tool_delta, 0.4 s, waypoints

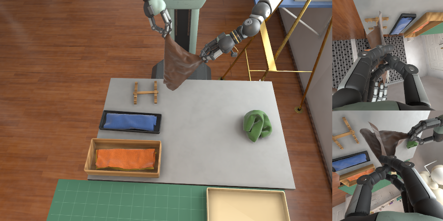R -29 704 855, 37 86 -34, 91 -40 -3, 0, tips 0 -2 144, 23 -8 143, 0 11 150, -23 -5 143. L 149 832 827, -82 54 -20, 9 -21 -97, 0, tips 0 2 144, 23 3 143, 0 -10 150, -23 7 143. Base. Camera 1870, -3 84 54, 100 4 0

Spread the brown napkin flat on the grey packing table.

R507496507503501468500t500513492i500500500m500482493r500500500 L500496482500509504501t500487492i500500499m500517493r500501500 B499501499
